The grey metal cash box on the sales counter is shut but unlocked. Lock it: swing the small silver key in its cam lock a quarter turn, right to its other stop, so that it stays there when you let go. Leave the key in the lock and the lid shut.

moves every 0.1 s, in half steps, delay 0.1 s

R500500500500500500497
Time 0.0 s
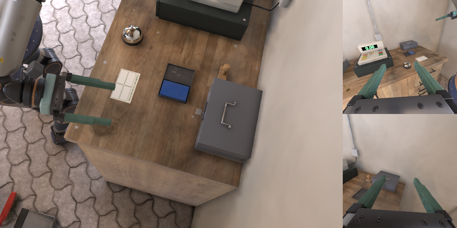C569 R481662317597524495497493400080e441622384 L426684486580524444442502418080e346733530

R482500504502500504500
R454500513508502509496e467478510
R430496524513508516500e454472530
R417488531517514521496e465486551
R423484536518520522500
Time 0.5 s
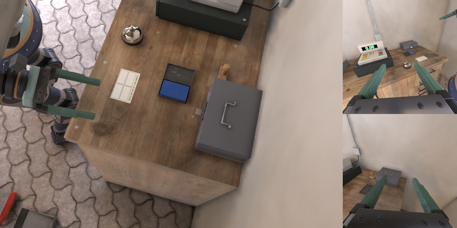C569 R469662321594532494493500400069e436619387 L426684486580524444442502418080e346733530

R438486537520524520500
R452488536518526519500
R461490533516528518495
R472492532516530515500
R478494531516532512497
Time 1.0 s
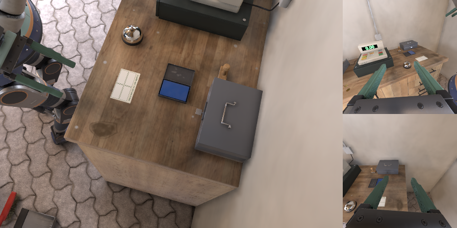C569 R455658330584551479468513406064e434624406 L426684486580524444442502418080e346733530

R484494530513534510500
R491496531511534509497
R497498533509534505500e535578543
R500498533509534502497e546586529
R504500534508534499500e537588527
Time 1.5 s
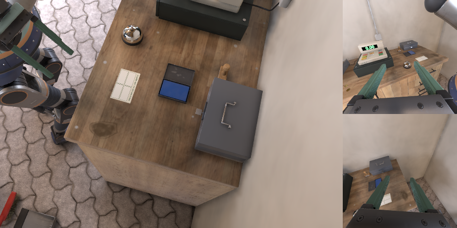C569 R451657339569560459439519423055e441642422 L426684486580524444442502418080e346733530

R508500535505536497497e524592531
R512502540503536492500e515600532
R516506541503534490497
R520512539501532486500
R522514540500532484497
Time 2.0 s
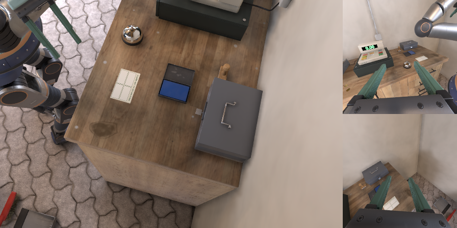C569 R454657349556558440418526448049e448668430 L426684486580524444442502418080e346733530

R525518543498530480500
R528522542497528478496
R527528539497526475500
R529534538494522472497
R531538535492518468500
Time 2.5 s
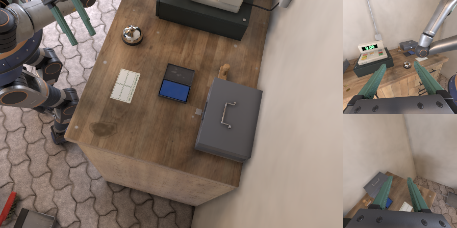C569 R461663360548544424414542470039e446700429 L426684486580524444442502418080e346733530

R532542530492516468496
R532548528492514468500e468608434
R531550522492508465497e478600409
R530552516492504465500e475590399
R533556510492500465496e452582409
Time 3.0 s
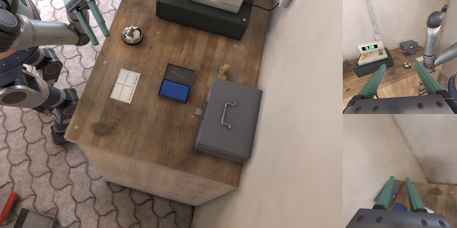C569 R470676368548521415428564475032e438731413 L426684486580524444442502418080e346733530

R533556506492496465500e427574425
R533556503492492465497e411564435
R535556497493488467500e413552426
R539556493495482468496e431538410
R541556489498478470500e444524400
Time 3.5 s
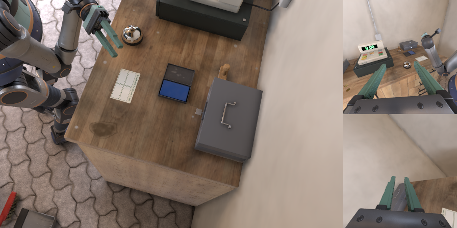C569 R479691369557497418453581465021e419750390 L426684486580524444442502418080e346733530

R544556486501476473500
R546556483506474477500
R549558483510470480500
R553556481514470483500
R556558478517470488500
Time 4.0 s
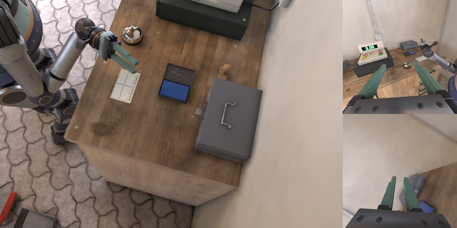C569 R492706364573484434483590460021e405753364 L426684486580524444442502418080e346733530

R557560476521470493500
R559560477522472497500
R561562477527474501500e496480451
R564564477528474507500
R566562478527476511500
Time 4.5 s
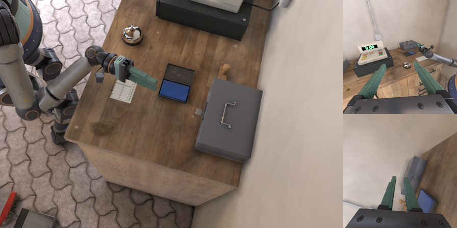C569 R509723358588493453496597478021e400748347 L426684486580524444442502418080e346733530

R567560479527478514500
R566556484526482515500e531482471
R561550487522486517500e538480471
R550540488518490516500
R536532490514492514500
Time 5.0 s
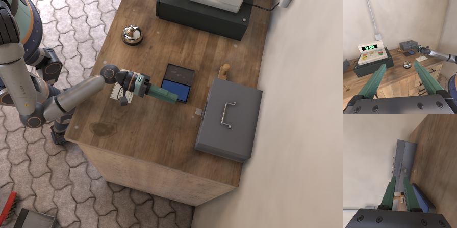C569 R527738353594514469485599499021e407743339 L426684486580524444442502418080e346733530

R522520495511496509500
R510508497
hold
R502500501
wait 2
R502500497
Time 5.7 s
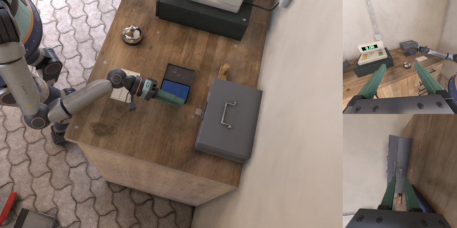C569 R531741352594521473480598505021e411742338 L426684486580524444442502418080e346733530

R516504492498500499500
R534510486
R544514483496500499500e525506520
R548514484e527508527
R545514485
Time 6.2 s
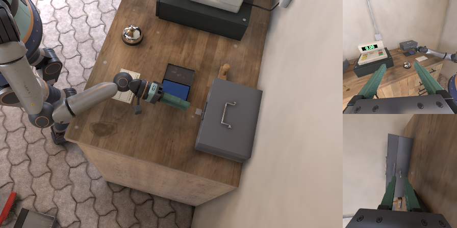C569 R537743349594519472481598503021e415742340 L426684486580524444442502418080e346733530

R538510487
R527506491500498500500
R519502495
R508502499
hold
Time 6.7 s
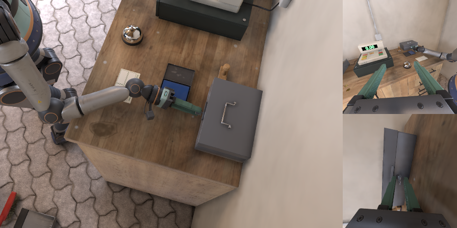C569 R547745346594519473481598502021e422741343 L426684486580524444442502418080e346733530

hold
R500500500500500500479
hold
hold
hold
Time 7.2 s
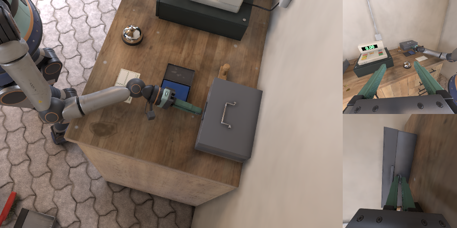C569 R547746346594519473481598502006e422741343 L426684486580524444442502418080e346733530

hold
hold
hold
hold
R500500500484498508500
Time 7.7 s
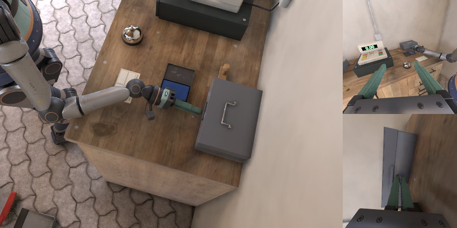C569 R547746346595517473482598502005e421742344 L426684486580524444442502418080e346733530

R500500500464494513500
R500502500440488521500
R500502500419482528500e522444433
R500502500406480533500
R500502497400480533500
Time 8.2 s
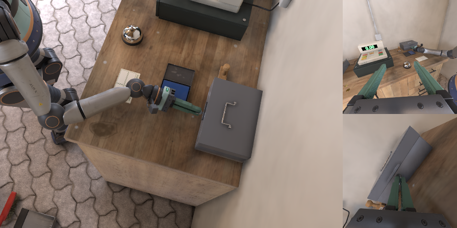C569 R547745346595517473471582451005e424736336 L426684486580524444442502418080e346733530

R501502498401480532500e534430453
R500502497407482531500
R501500496423488526500
R501500496441492520500
R501500496462496513500
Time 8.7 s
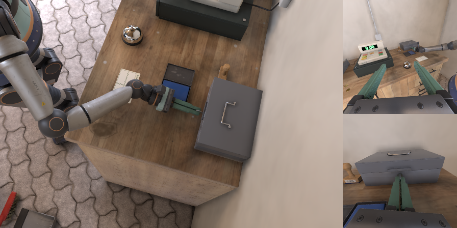C569 R547746346595518474471510405003e431720324 L426684486580524444442502418080e346733530

R500500497479498507500
R501500498492498504500
R501500498493500502500
R500500500500500500500
hold
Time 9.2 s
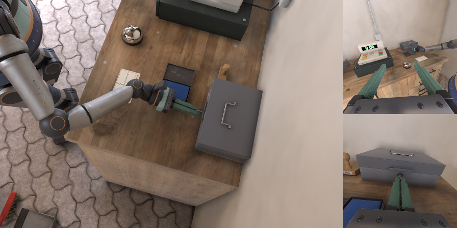C569 R547746346595519473473498404003e433717324 L426684486580524444442502418080e346733530

hold
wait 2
R499500502498500499513
hold
hold
R500500500499500502500
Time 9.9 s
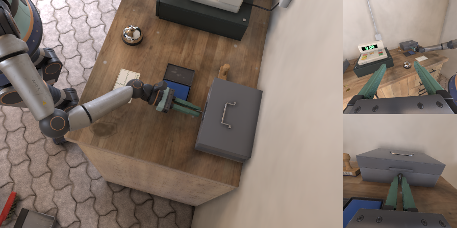C569 R547746346595518473473499404014e432718324 L426684486580524444442502418080e346733530

R493498502499500502520
R477494507500500500500
R456490511500500500532
R436482516
R427474519500500500538
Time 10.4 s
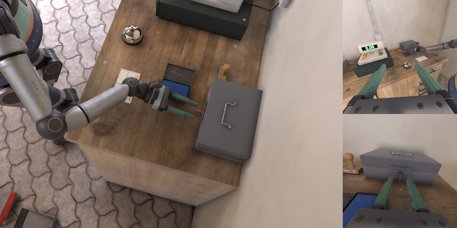C569 R542744348595519473473498404042e430716321 L426684486580524444442502418080e346733530

R424466519e484456469
R432464518e489458476
R450470514e492468484
R472480506e496482492
R489492501e500492497
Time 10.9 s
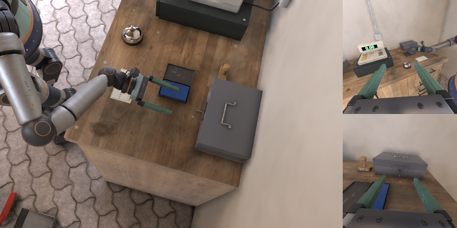C569 R523736353595519474474498404080e426705314 L426684486580524444442502418080e346733530

hold
R500500500
hold
hold
hold
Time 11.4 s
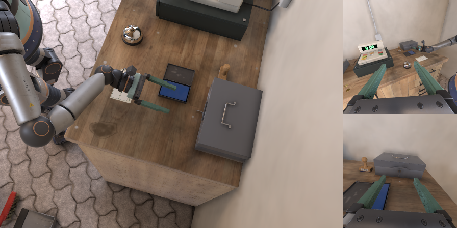C569 R522735353595519474473498404080e426704313 L426684486580524444442502418080e346733530

hold
hold
hold
hold
hold
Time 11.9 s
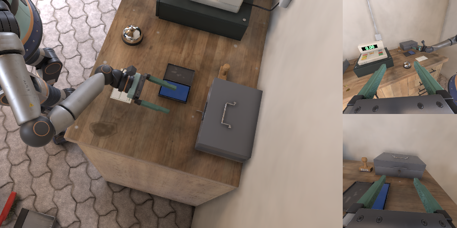C569 R522735353595519474473498404080e426704313 L426684486580524444442502418080e346733530

done
